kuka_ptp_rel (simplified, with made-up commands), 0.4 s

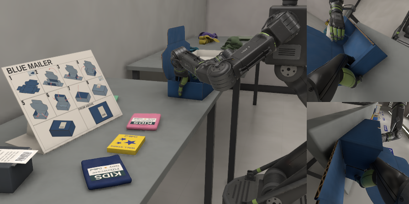R joints 14 50 -42 124 16 -32 -39, 467 -140 49, 87 -7 -49, 9 100 1, 0, tips 15 44 122, 21 56 121, 4 56 118, -12 73 122, -28 75 109. L joints 48 39 -54 98 78 -70 -55, 469 118 24, 21 5 -98, 8 99 7, 24, tips 16 -36 123, 21 -76 125, 4 -74 125, -12 -72 121, -28 -75 109. Torso joints 373. Base. Camera 55 1624 466, 33 -90 -30, -94 -34 -1

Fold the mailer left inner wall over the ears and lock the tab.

L: PTP_REL {A1 -0.01, A2 0.01, A3 -0.01, A4 0.11, A5 -0.04, A6 -0.01, A7 0.11}
L: GRIP(4.7)
L: SET_thumb({thumb_x -0.4, thumb_y -2.0, thumb_z -0.1})
L: SET_index({index_x -0.5, index_y 2.1, index_z -0.2})
L: SET_middle({middle_x 0.7, middle_y 1.2, middle_z 0.7})
L: SET_ring({ring_x -0.4, ring_y 1.2, ring_z -0.3})
L: SET_little({little_x 0.1, little_y 1.4, little_z 0.0})
